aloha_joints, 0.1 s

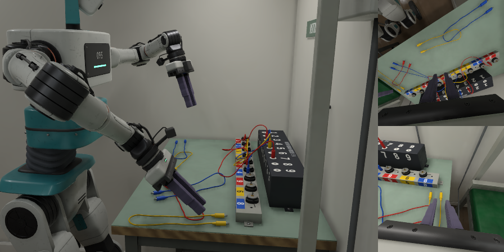R joints 84 52 -124 127 11 -62 -72, 477 -196 838, 69 8 -72, 4 -100 -8, 26. L joints 83 79 -67 132 89 -87 33, 397 288 1029, 32 -12 -94, 35 94 0, 22. Torso joints 378. Base. Camera 551 -1053 1251, -12 97 -22, 99 12 1
[1.451, 1.379, -1.165, 2.308, 1.558, -1.510, 0.571, 0.17, 1.469, 0.906, -2.169, 2.221, 0.188, -1.081, -1.257, 0.21, 0.378, 0.000, 0.000, 0.000]

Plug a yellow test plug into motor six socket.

[1.452, 1.378, -1.165, 2.307, 1.558, -1.510, 0.572, 0.17, 1.459, 0.889, -2.187, 2.207, 0.150, -1.088, -1.306, 0.21, 0.378, 0.000, 0.000, 0.000]
